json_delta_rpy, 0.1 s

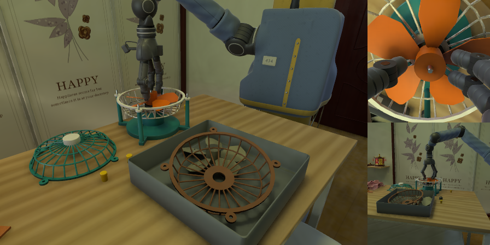R 722 -298 144, -2 -1 -100, -92 -38 2, 55, tips 0 -39 176, 15 38 178, -15 38 178. Base. Camera 1295 236 384, -75 -51 -43, -56 83 -1

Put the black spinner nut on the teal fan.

{"arm": {"position": {"x": -0.5, "y": 1.0, "z": 10.9}, "rotation": {"roll": 0.0, "pitch": 0.0, "yaw": 0.2}, "thumb": {"thumb_x": 0.0, "thumb_y": 2.1, "thumb_z": 0.0}, "index": {"index_x": 0.0, "index_y": -2.7, "index_z": 0.0}, "middle": {"middle_x": 0.0, "middle_y": -2.7, "middle_z": 0.0}}}
